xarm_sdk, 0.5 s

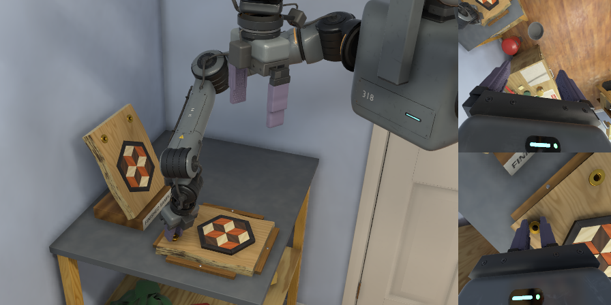R 479 -354 893, 5 -34 -94, -99 -13 0, 24. L 530 72 1472, 0 0 -100, 0 100 0, 94. Base. Camera 1003 701 1839, -48 -72 -50, -84 55 2
right.set_servo_cartesian([478.6, -353.7, 893.1, -179.9, -20.0, -82.4])
right.set_gripper_position(214)
left.set_servo_cartesian([530.2, 71.7, 1472.3, -179.9, 0.1, -180.0])
left.set_gripper_position(850)
base.move(0.0, 0.0, 0.0)

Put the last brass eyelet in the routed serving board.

right.set_servo_cartesian([478.5, -353.3, 888.9, -179.8, -20.1, -82.5])
right.set_gripper_position(347)
left.set_servo_cartesian([530.1, 71.8, 1472.2, -179.9, 0.1, -180.0])
